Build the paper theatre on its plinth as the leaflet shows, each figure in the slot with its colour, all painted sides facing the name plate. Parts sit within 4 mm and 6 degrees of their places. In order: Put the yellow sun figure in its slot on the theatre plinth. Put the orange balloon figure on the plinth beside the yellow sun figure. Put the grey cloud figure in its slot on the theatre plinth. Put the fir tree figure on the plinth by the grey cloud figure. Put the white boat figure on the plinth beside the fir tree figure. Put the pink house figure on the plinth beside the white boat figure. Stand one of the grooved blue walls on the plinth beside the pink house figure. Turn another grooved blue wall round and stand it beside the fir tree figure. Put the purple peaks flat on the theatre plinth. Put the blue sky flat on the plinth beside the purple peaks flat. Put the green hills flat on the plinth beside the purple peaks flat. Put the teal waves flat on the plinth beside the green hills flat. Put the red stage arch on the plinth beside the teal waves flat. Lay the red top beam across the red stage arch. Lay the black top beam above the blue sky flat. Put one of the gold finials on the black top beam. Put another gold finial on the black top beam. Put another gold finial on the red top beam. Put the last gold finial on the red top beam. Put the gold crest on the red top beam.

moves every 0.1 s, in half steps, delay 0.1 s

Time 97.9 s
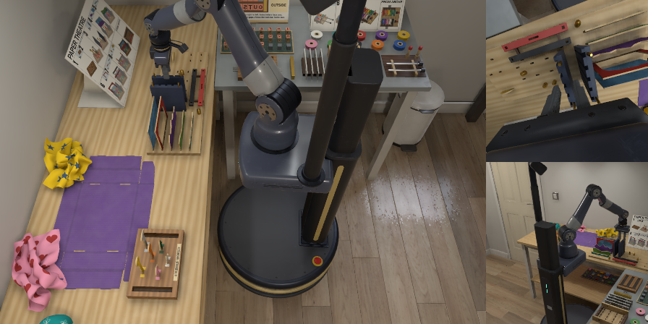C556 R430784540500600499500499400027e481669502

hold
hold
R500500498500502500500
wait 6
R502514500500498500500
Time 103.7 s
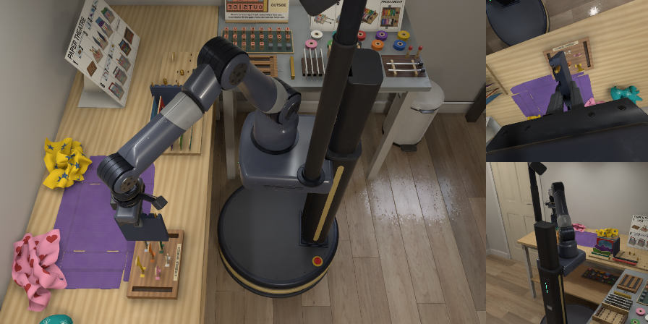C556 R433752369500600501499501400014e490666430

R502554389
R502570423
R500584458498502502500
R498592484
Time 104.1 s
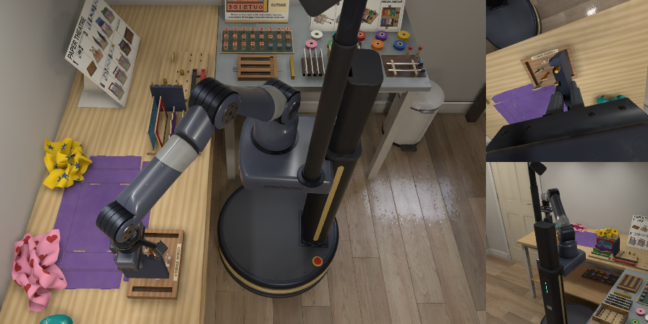C556 R433765349499600501499501400014e484681413

R500592498
R500574502
R500548502
R500526502
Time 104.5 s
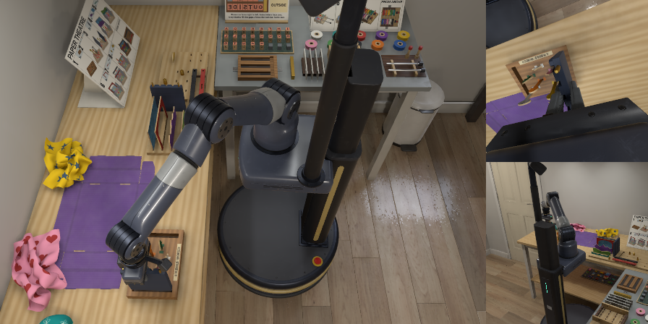C556 R433783347499600500498500400014e481688408

R500514504
hold
hold
hold
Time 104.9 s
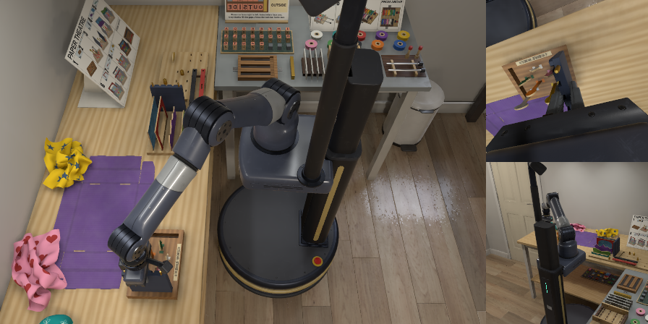C556 R433786347499600500498500400014e481690407

hold
hold
R502498504
hold
hold
R500496502
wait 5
R500498504
R498502504
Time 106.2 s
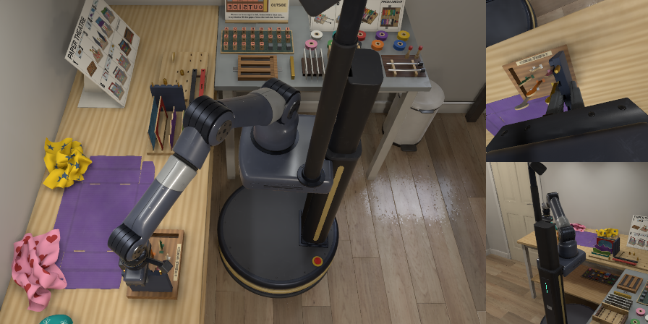C556 R433786348499600500498500400014e481690408

R498506504
R498508504
R500506502
R502506502
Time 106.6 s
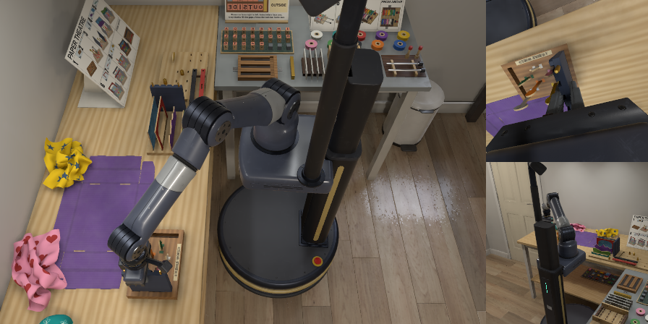C556 R432788348499600500498500400014e480690407

R502508502
R502508502
R500506502
R500506502
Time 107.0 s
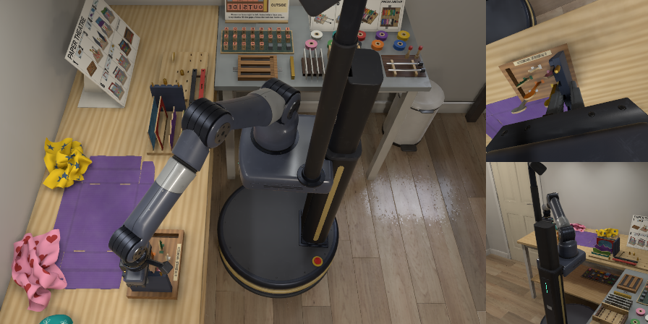C556 R432790348499600500498500400014e480691407

R500506502
R502506502
R502506502
R502508502
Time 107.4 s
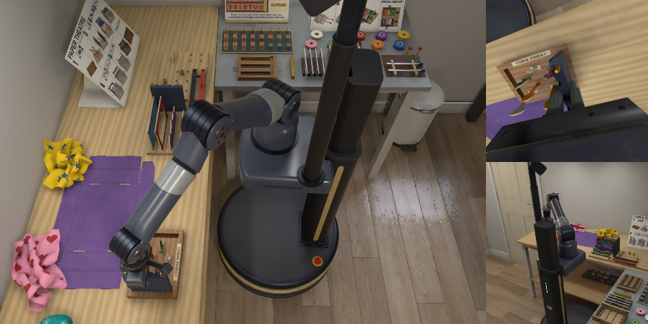C556 R432792348499600500498500400014e479692406

hold
R500502502
hold
hold
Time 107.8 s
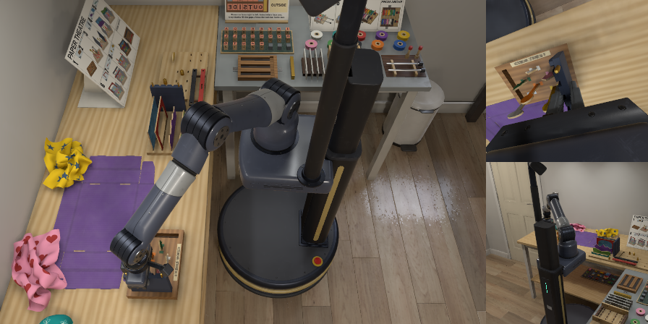C556 R432794348499600500498500400014e479693406

R502498502
R502498502500500500510
R502498502500500500507
hold
hold
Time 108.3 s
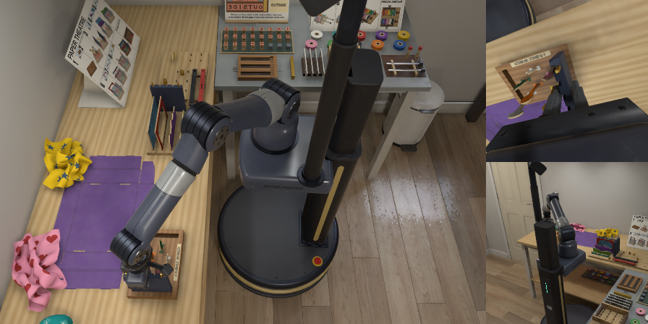C556 R432794348499600500498500400023e479693406

hold
hold
R502482502
R502464502
R502446504
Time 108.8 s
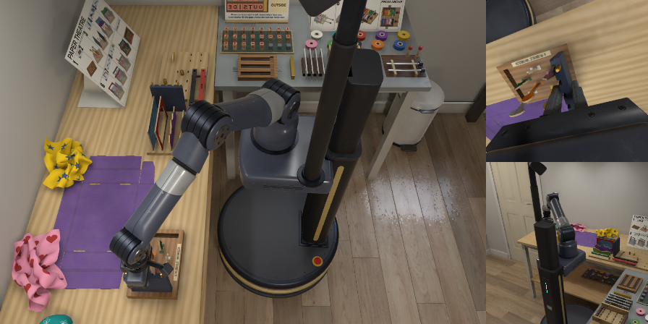C556 R432791348499600500498500400021e479693406

R503436506
R501442528
R500456556500500500505
R500468591
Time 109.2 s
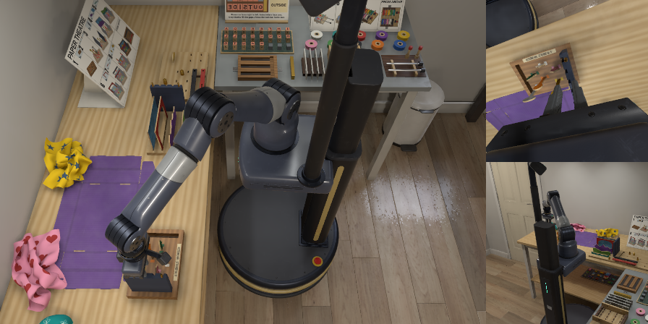C556 R432779352499600500498500400021e482686410

R498476617
R497482627
R498486633
R498490635
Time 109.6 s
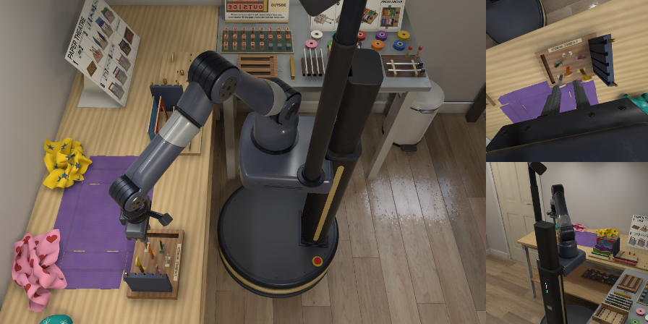C556 R432775377499600500498500400026e484672425

R498492633
R498494633
R498494631
R498494633
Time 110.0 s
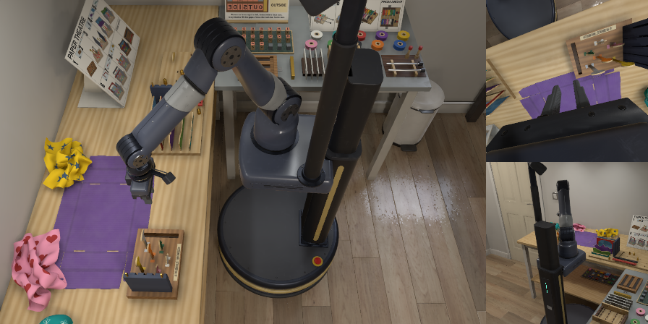C556 R432773406499600500498500400026e488662441

R498496633502498498500
R496498635
R496498633
R498500633
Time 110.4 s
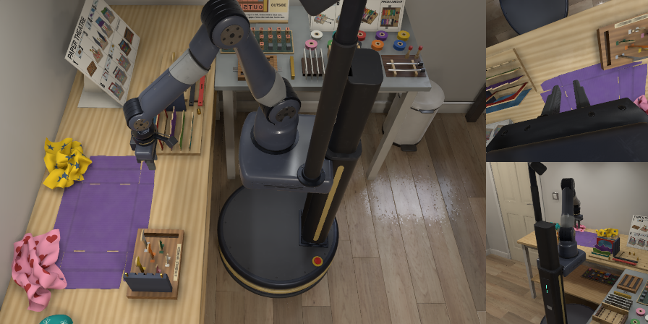C556 R431773435500600500499500400026e491657454

R498500635
R496500635
R496502635
R496504635
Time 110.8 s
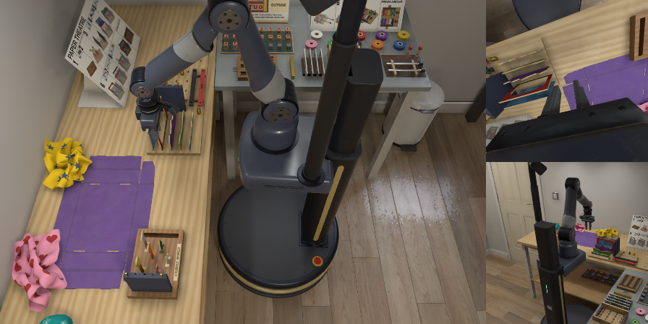C556 R431773464500600499499499400026e492656465

R496506635
R494506635
R494508633
R496512633
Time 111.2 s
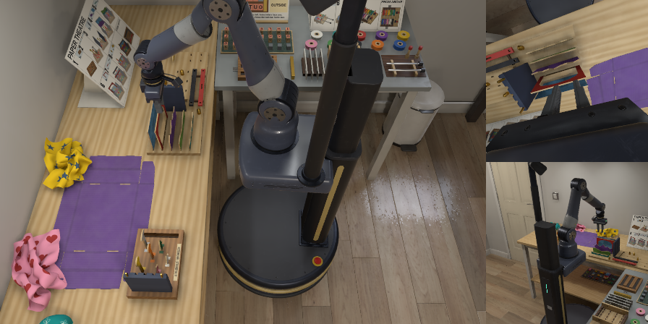C556 R430774493500600499499499400026e490657477

R498514631
R497518621
R497522605
R497526571
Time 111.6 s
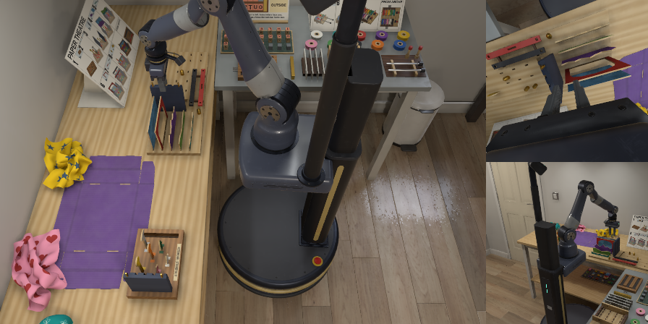C556 R430778520500600499499499400026e486661489

R498526536
R498522514
R498514504
R500506500
